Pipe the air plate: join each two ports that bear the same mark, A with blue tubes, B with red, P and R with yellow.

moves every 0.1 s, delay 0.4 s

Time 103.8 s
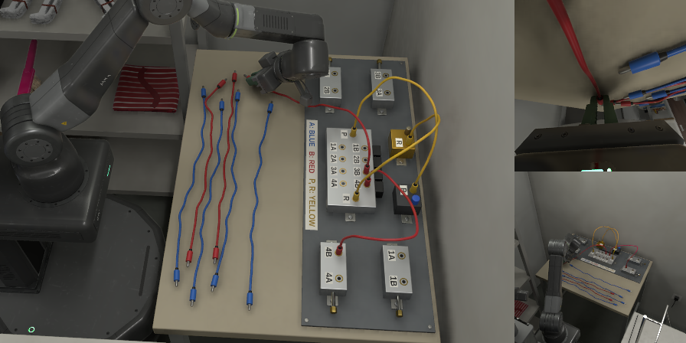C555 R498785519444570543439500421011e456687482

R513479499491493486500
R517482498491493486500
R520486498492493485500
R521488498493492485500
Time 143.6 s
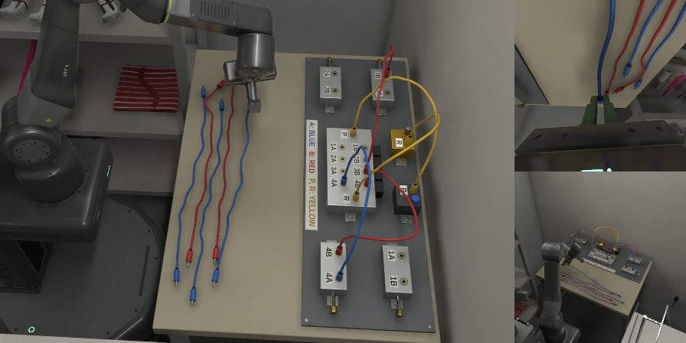C555 R495771504488586550403500477011e427664468

R517493498490486494500
R517495497490486494500
R517496497490486493500
R517496497491486493500
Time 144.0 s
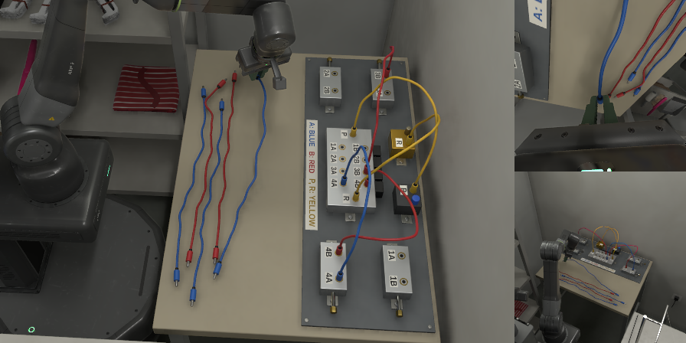C555 R502766503484593532410499457011e430666473

R517495498491486492500
R518496497491486492500
R517496497492485491500
R518496497493485491500
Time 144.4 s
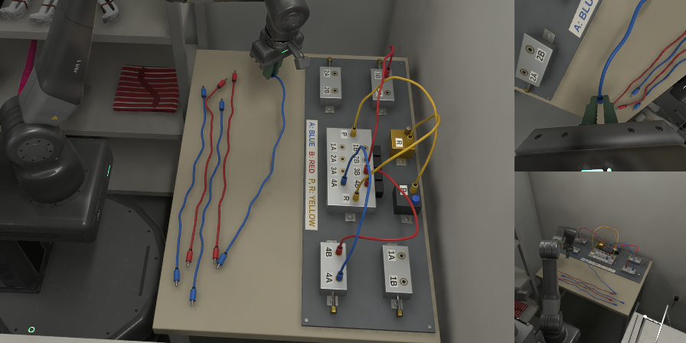C555 R510764502488598514422500438011e433668477

R518496498493486490500
R518497498494486490500
R517497497494486490500
R518497497495486489500
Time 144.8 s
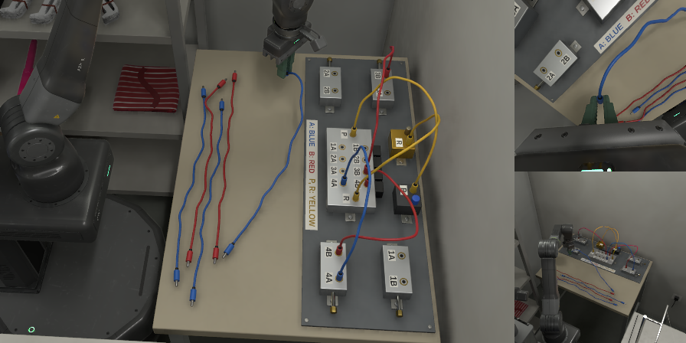C555 R518762501499600500437500422011e434670481

R518497498495486489500
R518497498496486489500
R520497499497486488500
R522497498497487488500
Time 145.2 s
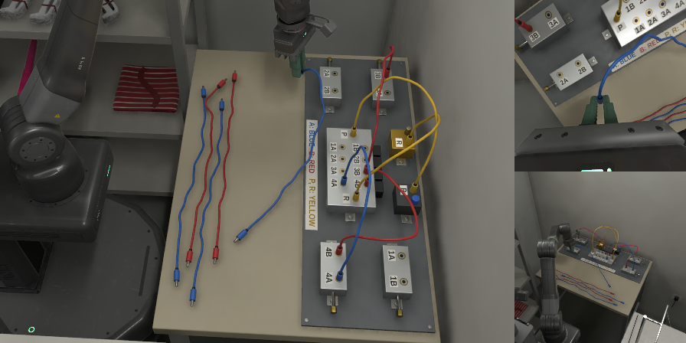C555 R526761500515599492456500410011e434670482

R527498498497487487500
R532499499498488486500
R540500499498490486500
R548501500499492486500
